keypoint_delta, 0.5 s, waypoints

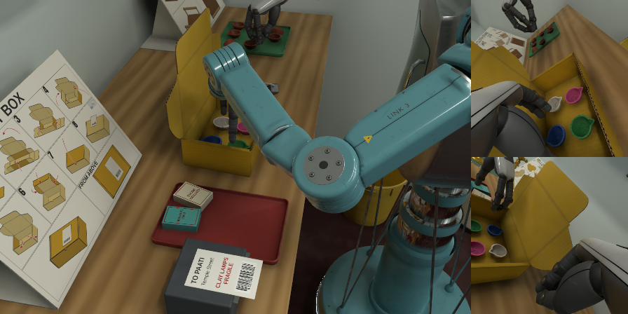R 61 526 1125, -16 98 -7, -90 -17 -40, 0, tips 14 39 124, 21 48 125, 4 49 125. L -10 585 830, 0 100 0, 9 0 -100, 88, tips 15 5 124, 21 -98 125, 4 -98 125. Base. Camera 700, 0 64 77, 100 0 0

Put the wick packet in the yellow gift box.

R500500500t500504499i500502500m500500500 L439506381557499517447499486t500500500i500500500m500500501 B500500500
